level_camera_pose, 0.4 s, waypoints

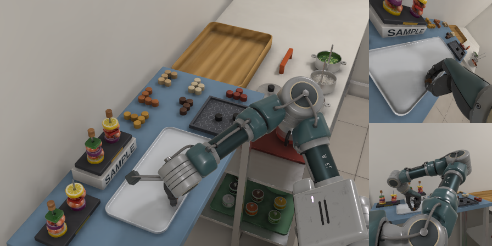R -24 934 801, 0 100 0, -1 0 100, 8, tips 15 36 123, 24 58 125, 7 61 125, -9 40 63, -21 39 56. Base. Camera 957, 0 65 76, 100 0 0
R494733450500600500499500600008t500500500i500500500m500500500r500500500l500500500 B500500500

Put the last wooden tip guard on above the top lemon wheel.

R494729450500600500499500600000t501511497i499494498m499494498r500500496l500501497
